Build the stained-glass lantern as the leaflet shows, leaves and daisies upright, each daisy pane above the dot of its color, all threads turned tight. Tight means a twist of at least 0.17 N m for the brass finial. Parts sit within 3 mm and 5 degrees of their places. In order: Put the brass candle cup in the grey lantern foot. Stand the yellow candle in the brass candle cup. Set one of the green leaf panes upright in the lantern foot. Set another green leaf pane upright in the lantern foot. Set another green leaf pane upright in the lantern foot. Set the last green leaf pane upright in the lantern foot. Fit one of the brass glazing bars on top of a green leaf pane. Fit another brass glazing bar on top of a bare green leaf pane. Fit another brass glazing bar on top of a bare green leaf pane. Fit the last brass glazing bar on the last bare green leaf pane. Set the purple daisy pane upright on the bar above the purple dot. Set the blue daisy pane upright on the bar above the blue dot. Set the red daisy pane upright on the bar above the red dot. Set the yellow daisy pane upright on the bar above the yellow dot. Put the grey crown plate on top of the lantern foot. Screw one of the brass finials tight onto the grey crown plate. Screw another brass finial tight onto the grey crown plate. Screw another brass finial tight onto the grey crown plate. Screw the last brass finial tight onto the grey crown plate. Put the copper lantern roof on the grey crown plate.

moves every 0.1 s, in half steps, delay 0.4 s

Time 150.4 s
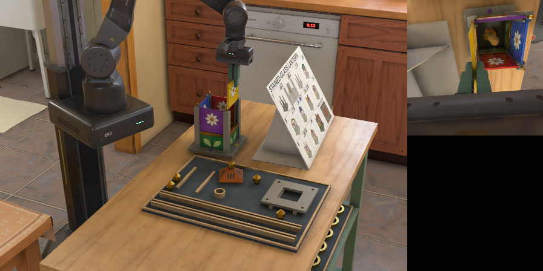C527 R530687696499600499408500538004e463566715

R498560499
R496542499
R496526499
R498512499
hold
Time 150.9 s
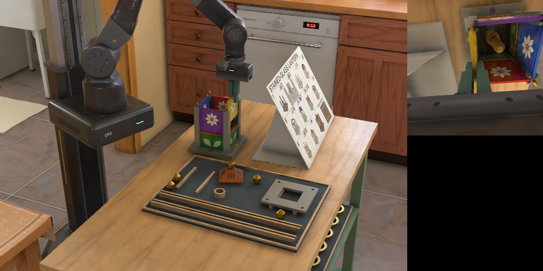C527 R530701696499600499408499538004e474571714

R498500499
hold
R498500499498500499513
hold
hold
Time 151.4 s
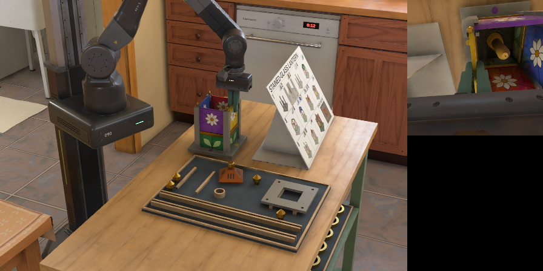C527 R530708696499600500408500538004e479574714

hold
hold
R498500499
R498494499
R496466499
R497438492500502500535
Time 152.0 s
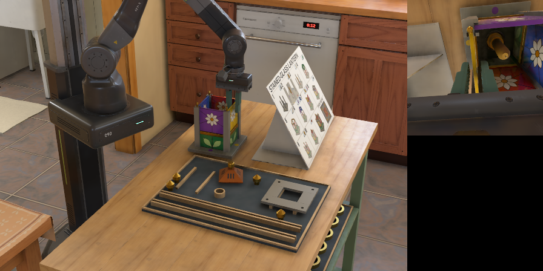C527 R530708696500600499408500538017e479574714

R493434467
R490446438
R487460407
R488470388500502500500
R500484380
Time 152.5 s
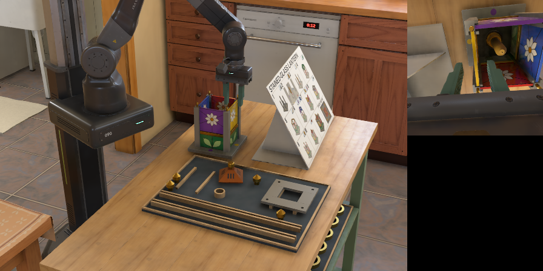C527 R529700695500600499408500539049e474571714

R515498379500502500500
R532512381500502500500
R545522386500502500500
R552530394
R559536399498502499500
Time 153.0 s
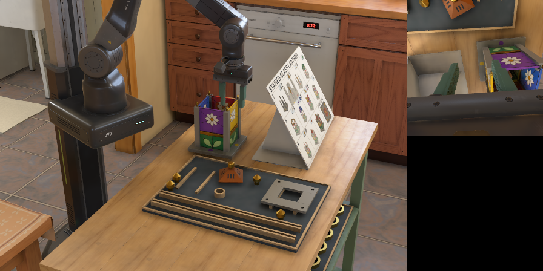C527 R528692668500600499408500540052e469569703

R562540402499504497500
R563544404
R560554412
R554568422500502500500
R540584441
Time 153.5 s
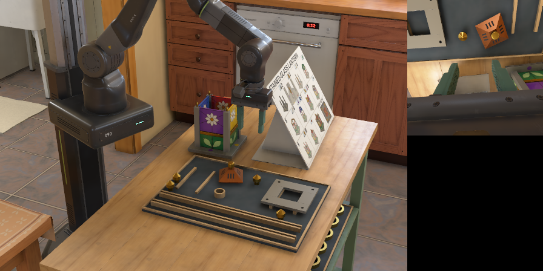C527 R542699638499600500409499541052e483582686

R526594461
R513584484
R504564495
R500534500
hold
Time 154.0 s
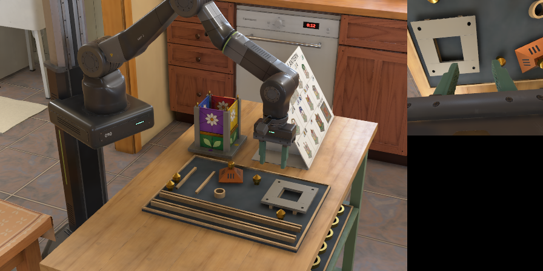C527 R555718617499600501410499543052e498605670

R497498501
hold
hold
hold
hold
